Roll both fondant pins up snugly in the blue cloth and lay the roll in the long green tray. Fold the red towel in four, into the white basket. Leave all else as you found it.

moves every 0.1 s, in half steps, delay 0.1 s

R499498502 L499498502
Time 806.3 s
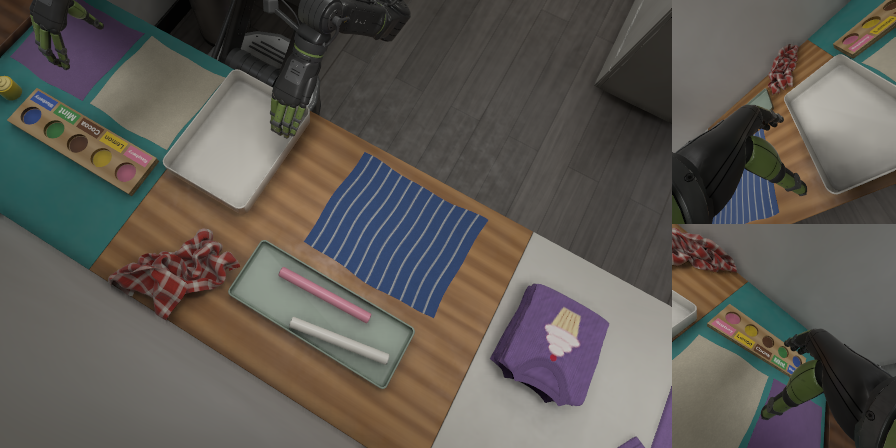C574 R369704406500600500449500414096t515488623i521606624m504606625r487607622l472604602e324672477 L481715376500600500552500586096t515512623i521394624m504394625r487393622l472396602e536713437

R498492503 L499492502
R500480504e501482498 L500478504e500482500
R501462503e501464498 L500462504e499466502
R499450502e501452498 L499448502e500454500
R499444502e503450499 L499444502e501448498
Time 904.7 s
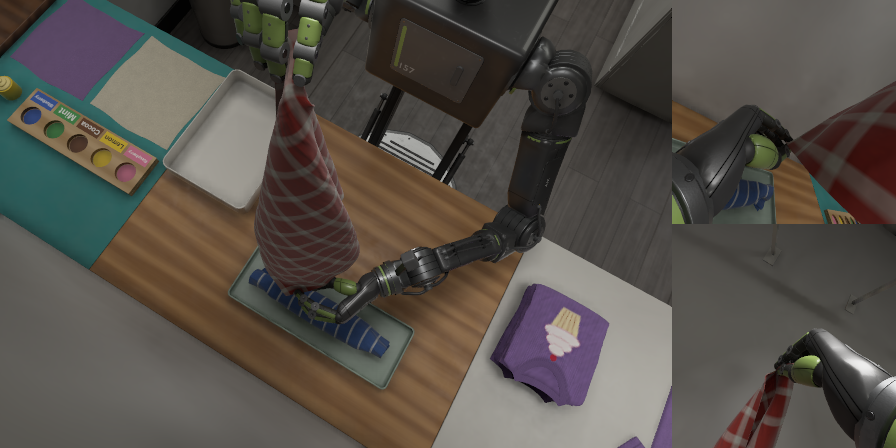C574 R496568294475549417474414457000t514549624i522554627m504551627r488547622l472549610e469607392 L491703275405507530530500595004t515460623i522441626m503441625r487440622l471437610e608731313

Lt500505500i499497500
Lt500499500
hold
Li500501500
hold
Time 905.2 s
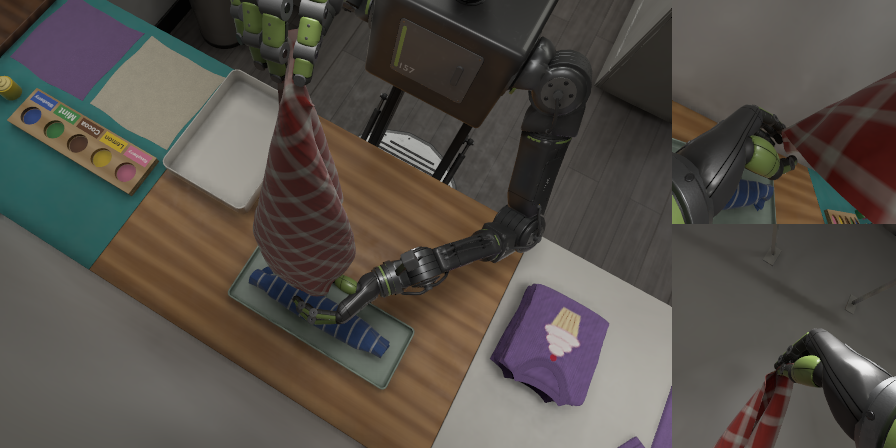C574 R496568294475549417474414457000t514549624i522554627m504551627r488547622l472549610e469607392 L491703275405507530530500595027t515474624i521432626m504432625r487432622l472430609e608731313

L498498503
L495498504
L495498504
L496498502
hold
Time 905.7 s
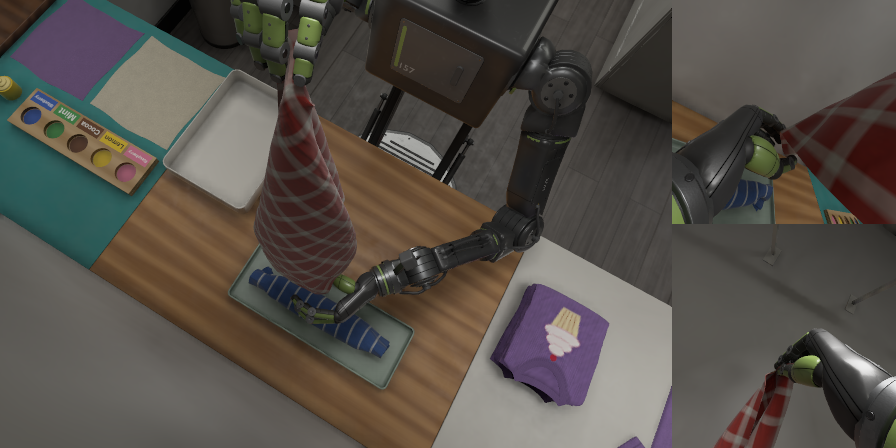C574 R496568294475549417474414457000t514549624i522554627m504551627r488547622l472549610e469607392 L490704275405507530530500595027t515474624i521433625m504432625r487432622l472430609e607731313

L501496503
hold
hold
hold
hold
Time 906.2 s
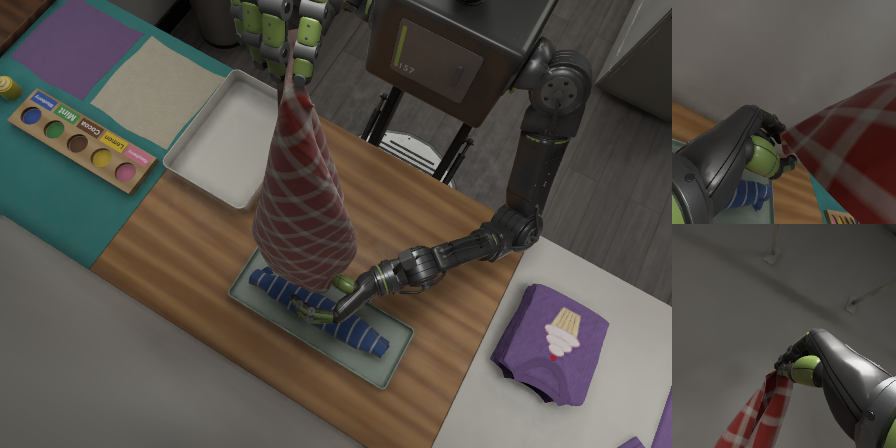C574 R496568294475549417474414457000t514549624i522554627m504551627r488547622l472549610e469607392 L490703275405507530530500595027t515474624i521433625m504432625r487432622l472430609e607731313

hold
hold
L500498507t500497500i500504500m500503500r500504500l500504500
L501496510t500495500i500505500m500505500r500506500l500505500
L499496509i500505500r500506500l500505500
L500496504t500496500i500506500m500505500r500506500l501505500
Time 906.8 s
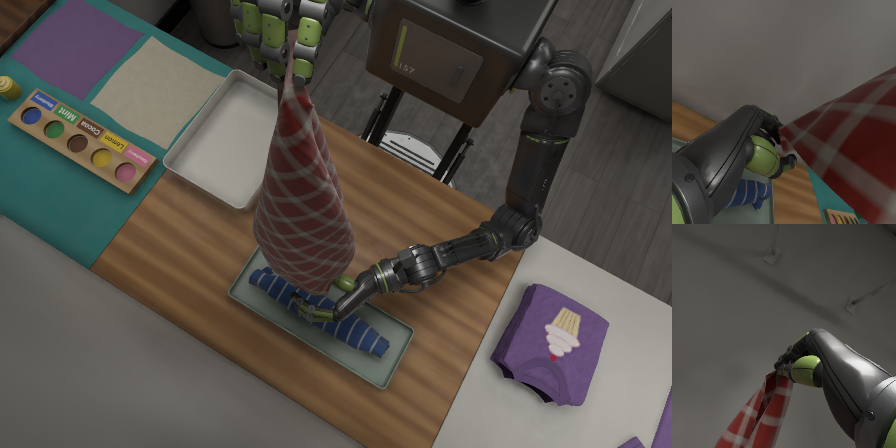C574 R496568294475549417474414457000t514549624i522554627m504551627r488547622l472549610e469607392 L490703276405507530530500596020t515471624i521436626m504436625r487436622l472434609e606732314

Lt500496500i500506500m500505500r500506500l501505500
Li500506500m500505500r500506500l500505500
Lt499496500i500506500m500505500r500506500l500505500
Lt499496500i500506500m500505500r500506500l500505500
L501498503t500496500i500506500m500505500r500505499l500505500
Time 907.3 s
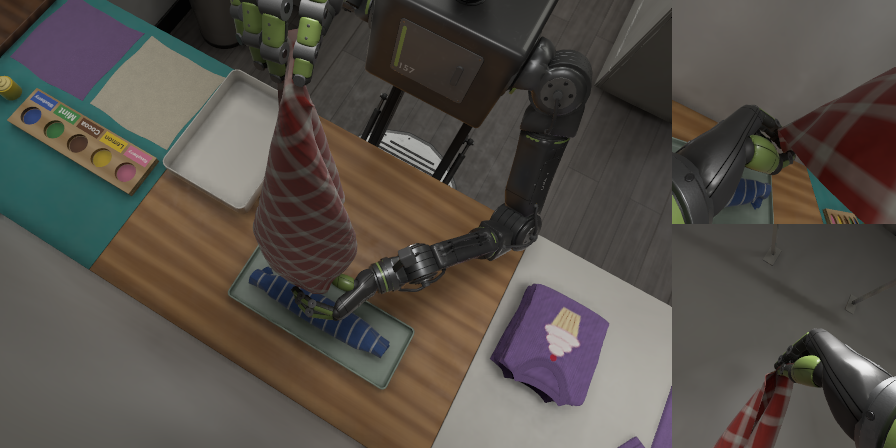C574 R496568294475549417474414457000t514549624i522554627m504551627r488547622l472549610e469607392 L490703276405507530530500595008t515466624i521444626m504442625r487444622l472440609e606732314

Lt500496500m500505500l500505500
Lt500495500i500506498m500505500r500506500l500505500
Lt500495500m500505500l500505500
Lt500494500m500505500l500505500
Lt500492500
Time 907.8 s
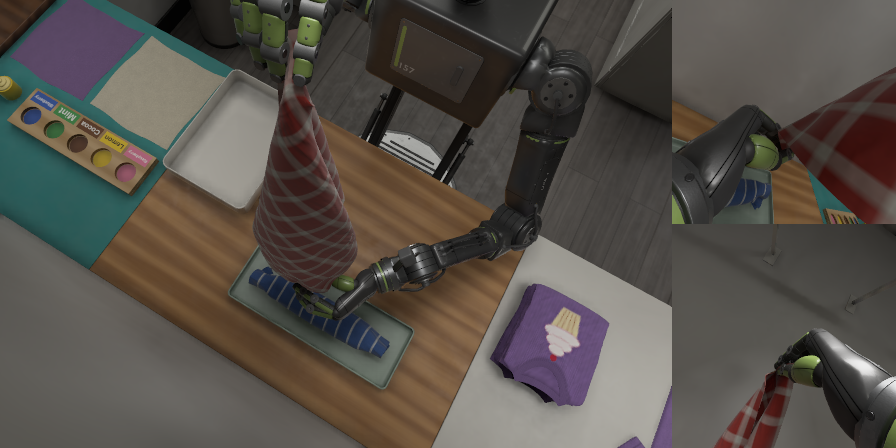C574 R496568294475549417474414457000t514549624i522554627m504551627r488547622l472549610e469607392 L490703276405507530530500595000t515462625i521449626m504449626r487452622l472448609e606732314

Lt502481493i499510496m500505497
Lt505465482i498519492m501509494
Lt507451471i496527486m501515491
hold
Lt507455473i497527485
